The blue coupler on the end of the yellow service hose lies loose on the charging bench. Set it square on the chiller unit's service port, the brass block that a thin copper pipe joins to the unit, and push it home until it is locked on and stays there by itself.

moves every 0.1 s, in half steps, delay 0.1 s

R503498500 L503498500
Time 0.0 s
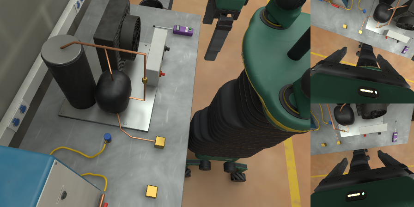C562 R540608423500600500508500600110e619543428 L538595346500600500508500600110e614542335

R503500500 L503500500
R503508500e498512499 L503510500e497512500
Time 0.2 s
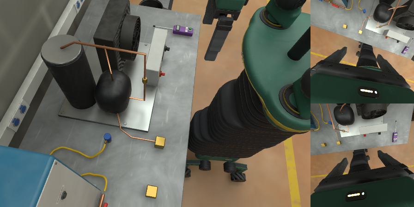C562 R540608423500600500508500600110e618543428 L538596346500600500508500600110e614542335

R504522501e500526500 L504522501e497526500
R504534501e500538500 L503534502e497540500
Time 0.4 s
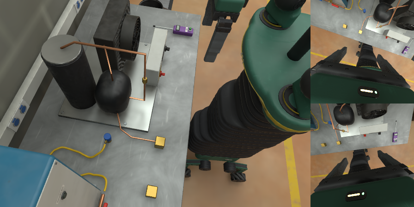C562 R540610423500600500508500600110e618543428 L538597346500600500508500600110e614543335

R502542501e498542499 L502542501e500542500
R503550500e498542499 L503550500e500542500
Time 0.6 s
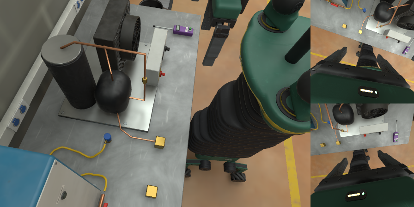C562 R540615423500600500508500600110e619550428 L538603346500600500508500600110e614549335

R503548500e498542499 L503548500e500542500
R503542500e499542502 L503542500e500542500
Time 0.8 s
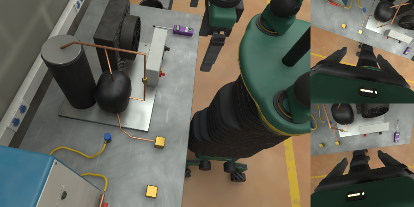C562 R540621423500600500508500600110e619554428 L538609346500600500508500600110e614553335

R503536500e497542500 L504536501e497542500
R503538502e498542499 L504536501e497542500
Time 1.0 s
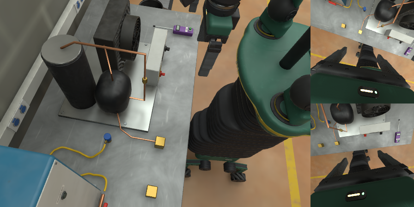C562 R540625423500600500508500600110e619558429 L538613346500600500508500600110e614558335

R503540500e498542499 L503538500e497542500
R503538500e498542499 L503538500e497542500
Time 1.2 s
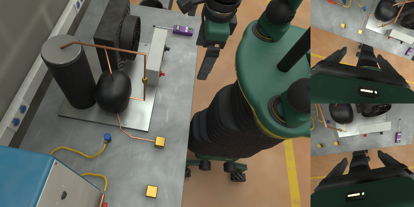C562 R540630423500600500508500600110e619563428 L538617346500600500508500600110e614562335

R503538500e498542499 L503538500e497542500
R503538500e498542499 L503538500e498542499
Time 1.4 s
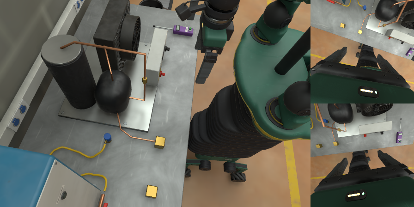C562 R540634423500600500508500600110e619567428 L538621346500600500508500600110e614566335

R503538500e499542502 L503538500e498542499
R503538500e499542502 L503538500e499542502
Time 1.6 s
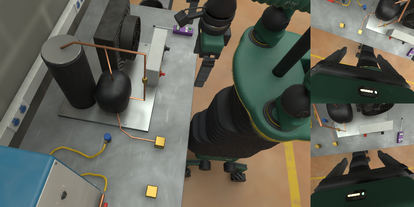C562 R540638423500600500508500600110e619572428 L538626346500600500508500600110e614571335

R503538502e498542499 L503538502e499542502
R502538501e498542499 L503538502e497542500
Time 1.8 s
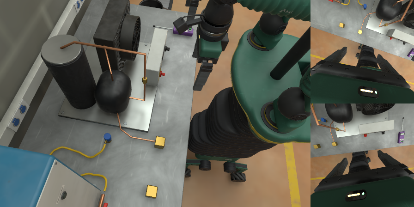C562 R540643423500600500508500600110e619576428 L538630346500600500508500600110e614575335

R503540500e498542499 L503538500e498542499
R503536500e498542499 L503536500e497542500
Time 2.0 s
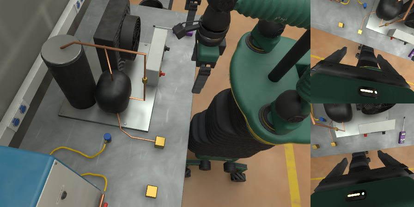C562 R540647423500600500508500600110e618580428 L538635346500600500508500600110e614580335

R503528500e498542499 L503530500e497542500
R503516500e497532500 L503518500e496532502
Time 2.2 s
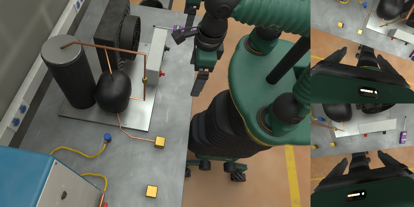C562 R540651423500600500508500600110e619585428 L538638346500600500508500600110e614584335

Le497516500
hold
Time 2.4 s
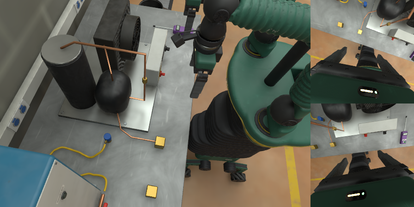C562 R540651423500600500508500600110e618587429 L538639346500600500508500600110e614586335

hold
hold
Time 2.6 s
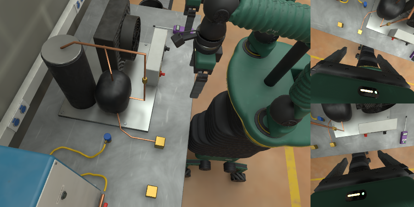C562 R540651423500600500508500600110e618587429 L538639346500600500508500600110e614586335

L487516500500500503460
L470538500500498507460
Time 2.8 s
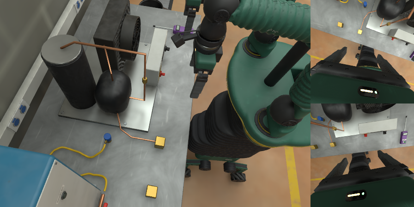C562 R540651423500600500508500600110e618587429 L538639346500600500508500600110e614586335

L452560497500498510462
L442574497499498514500
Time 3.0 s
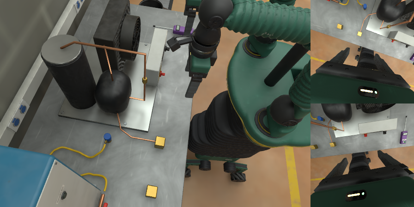C562 R540651423500600500508500600110e618587429 L532646346496600500507500600076e612586335

R502498501 L435580497501496516500
L435580497501496516500
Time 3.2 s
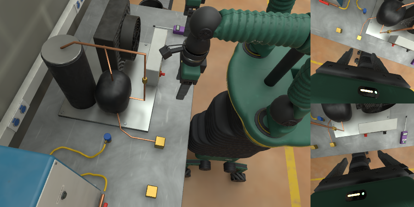C562 R540651423500600500508500600110e618587429 L525655346492600500506500600067e609587336

L435580494500496517500
L435580494500496517500
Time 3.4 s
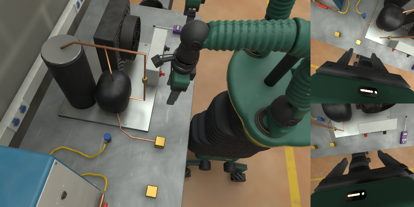C562 R540651423500600500508500600110e618587429 L518664345487599500504501600067e605588336

L434580496500498517500
L435580497500498517500
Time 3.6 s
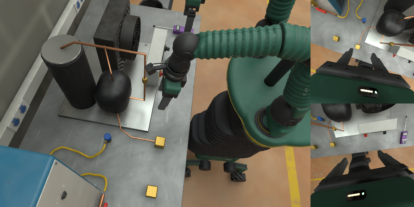C562 R540651423500600500508500600110e618587429 L513670345483599500504501600067e603589336

L434580496501496518500
L434580496501496518500
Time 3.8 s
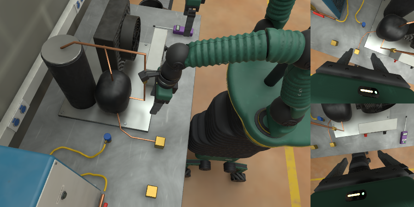C562 R540651423500600500508500600110e619587429 L504681345476597500502501600067e595592337

L434580496500496517500
L435580497500496517500
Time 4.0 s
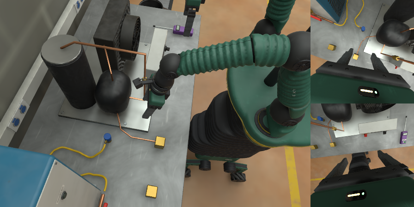C562 R540651423500600500508500600110e619587429 L497690344471596499501501600067e589595338

L435580497500498517500
L434578496500498517500
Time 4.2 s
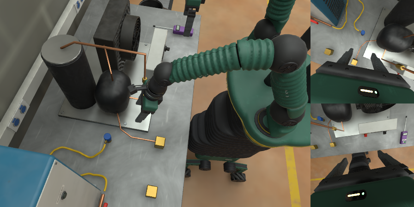C562 R540651423500600500508500600110e619587429 L490699344466594499500501600067e583599338

L435578494500496517500
L435580494501496518500
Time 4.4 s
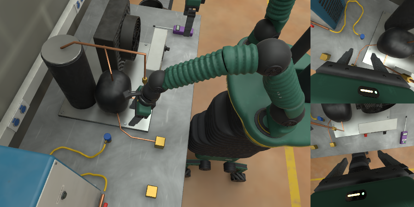C562 R540651423500600500508500600110e619587429 L483708343462592498499501600067e576604339

L435580497501496518500
L435580497500498517500
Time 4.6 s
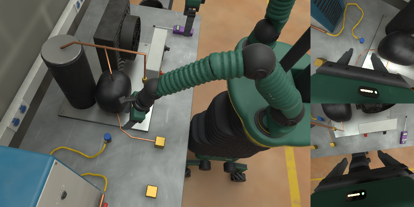C562 R540651423500600500508500600110e619587429 L476716343456590498497501600067e570610340

L438580496500498517500
L441582496500496517500
